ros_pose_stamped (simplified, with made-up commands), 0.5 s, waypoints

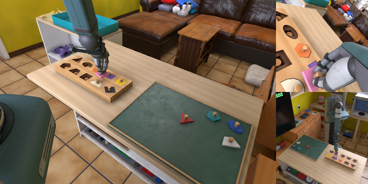R 590 -202 92, 3 5 -100, 89 -45 0, 9, tips 15 34 124, 24 57 125, 7 59 125. Base. Camera -133 -208 559, 74 -18 -64, -20 -98 5
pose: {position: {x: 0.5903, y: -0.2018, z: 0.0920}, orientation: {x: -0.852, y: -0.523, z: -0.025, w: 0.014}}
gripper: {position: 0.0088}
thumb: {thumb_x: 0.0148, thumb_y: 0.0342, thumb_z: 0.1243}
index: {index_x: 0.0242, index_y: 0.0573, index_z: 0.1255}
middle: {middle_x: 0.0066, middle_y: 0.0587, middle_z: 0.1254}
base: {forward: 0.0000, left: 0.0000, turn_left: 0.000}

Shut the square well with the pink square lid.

pose: {position: {x: 0.6298, y: -0.1223, z: 0.0834}, orientation: {x: -0.806, y: -0.592, z: -0.021, w: 0.014}}
gripper: {position: 0.0000}
thumb: {thumb_x: 0.0158, thumb_y: 0.0380, thumb_z: 0.1233}
index: {index_x: 0.0230, index_y: 0.0551, index_z: 0.1248}
middle: {middle_x: 0.0068, middle_y: 0.0573, middle_z: 0.1247}
base: {forward: 0.0002, left: 0.0000, turn_left: 0.000}
